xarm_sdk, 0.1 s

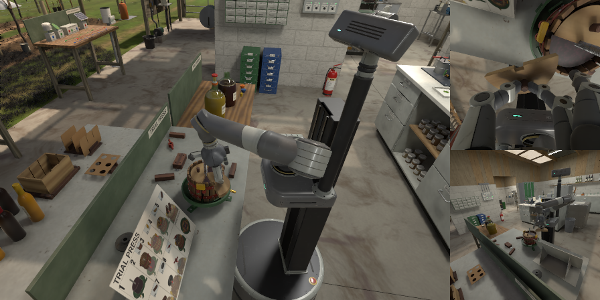R 364 78 1032, -21 0 -98, 3 -100 0, 9, tips 0 -19 175, 30 95 176, 0 14 177, -30 95 176. Base. Camera 370 878 1790, -2 -79 -61, -100 2 1
arm.set_servo_cartesian([364.1, 78.2, 1031.5, -179.8, 12.0, 1.9])
arm.set_gripper_position(51)
arm.move_thumb(0.0, -18.5, 175.0)
arm.move_index(30.3, 94.8, 176.4)
arm.move_middle(0.0, 13.9, 176.9)
arm.move_ring(-30.3, 94.5, 176.3)
base.move(0.0, 0.0, 0.0)

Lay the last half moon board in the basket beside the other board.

arm.set_servo_cartesian([362.6, 30.9, 1033.5, -180.5, 12.2, -13.7])
arm.set_gripper_position(0)
arm.move_thumb(0.0, -1.9, 168.2)
arm.move_index(30.3, 94.7, 176.5)
arm.move_middle(0.0, -11.0, 164.9)
arm.move_ring(-30.3, 94.6, 176.2)
